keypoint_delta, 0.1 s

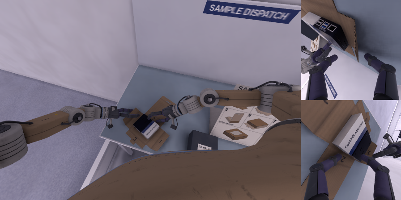R 21 607 261, -70 72 1, -72 -70 0, 48, tips 0 -32 145, 0 33 147. L -95 601 300, 84 48 24, -51 59 63, 70, tips 0 43 146, 0 -43 147. Base. Head -18 57. Camera 643, 0 84 54, 100 0 0

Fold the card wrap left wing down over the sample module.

R501505499511512500488490501t500484502i500500500 L505505496497503504502498499t500500500i500500500 B500500500 E501500
